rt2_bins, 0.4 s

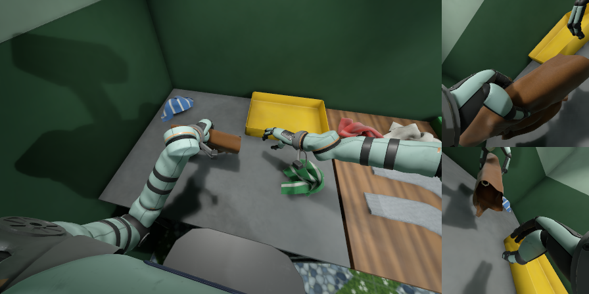R 528 -58 882, 21 31 -93, 53 76 37, 31, tips 13 18 104, 18 62 105, 4 61 105. L 471 164 932, 31 0 -95, -95 1 -31, 32, tips 12 -9 105, 19 -53 106, 4 -53 106. Base. Head 14 49. Camera 121 19 1382, 56 16 -81, 25 -97 -3

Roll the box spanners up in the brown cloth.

0 128 128 128 128 128 128 156 128 128 128 128 128 128 128 128 128 125 137 119 128 128 128 201 128 128 128 128 128 128 128 128 128 128 128 128 128 128
